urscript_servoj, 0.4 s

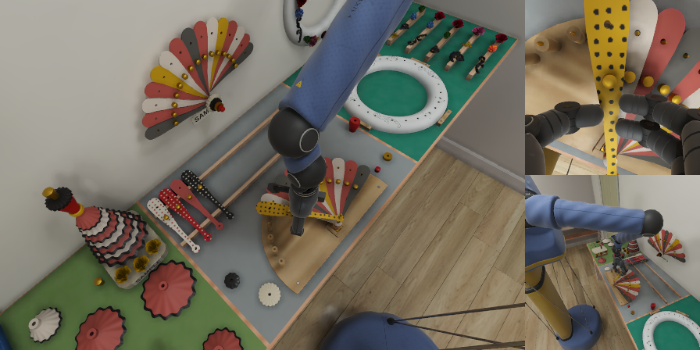R joints 81 24 -124 112 -61 -24 -124, 562 -100 837, 5 -6 -100, 48 -87 8, 13, tips 0 -21 159, 15 16 160, -15 14 160. Torso joints 915. Base. Camera 377 166 1590, 40 -32 -86, -72 -69 -8
servoj([1.4138, 0.4275, -2.1576, 1.9510, -1.0658, -0.4245, -2.1609])
rq_move(233)
set_thumb([0.000, -0.021, 0.159])
set_index([0.015, 0.016, 0.160])
set_middle([-0.015, 0.014, 0.160])
set_torso([0.915])
set_base([0.000, 0.000, 0.0000])

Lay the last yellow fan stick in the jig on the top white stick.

servoj([1.4028, 0.4256, -2.1607, 1.9395, -1.0566, -0.4314, -2.1709])
rq_move(255)
set_thumb([0.000, -0.018, 0.157])
set_index([0.015, 0.013, 0.159])
set_middle([-0.015, 0.013, 0.159])
set_base([0.000, 0.000, -0.0002])
